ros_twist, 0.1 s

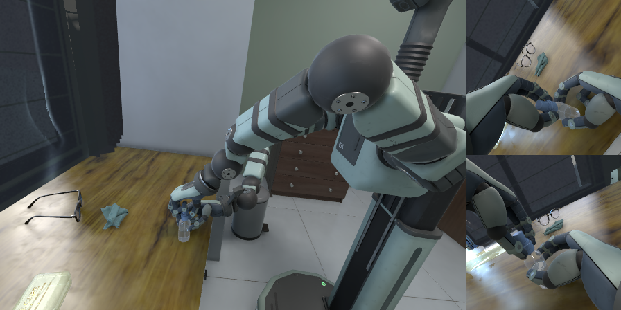R 555 161 47, 39 88 -26, 92 -40 1, 25, tips 13 21 104, 20 58 105, 6 58 105, -9 36 47. L 557 168 84, 0 0 -100, -100 9 0, 15, tips 13 -25 104, 20 -53 105, 5 -52 105, -8 -35 48. Camera 434 624 464, 4 -92 -38, -99 -9 12

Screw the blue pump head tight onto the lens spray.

right_twist: {linear: {x: 0.000, y: 0.000, z: 0.000}, angular: {x: 0.00, y: 0.00, z: 0.00}}
right_gripper: {position: 0.010}
right_thumb: {thumb_x: 0.000, thumb_y: 0.000, thumb_z: 0.000}
right_index: {index_x: 0.000, index_y: 0.000, index_z: 0.000}
right_middle: {middle_x: 0.000, middle_y: 0.000, middle_z: 0.000}
right_ring: {ring_x: 0.000, ring_y: 0.000, ring_z: 0.000}
left_twist: {linear: {x: -0.003, y: -0.004, z: 0.003}, angular: {x: 0.01, y: -0.01, z: -1.91}}
left_gripper: {position: 0.000}
left_thumb: {thumb_x: 0.000, thumb_y: 0.000, thumb_z: 0.000}
left_index: {index_x: 0.000, index_y: 0.000, index_z: 0.000}
left_middle: {middle_x: 0.000, middle_y: 0.000, middle_z: 0.000}
left_ring: {ring_x: 0.000, ring_y: 0.000, ring_z: 0.000}
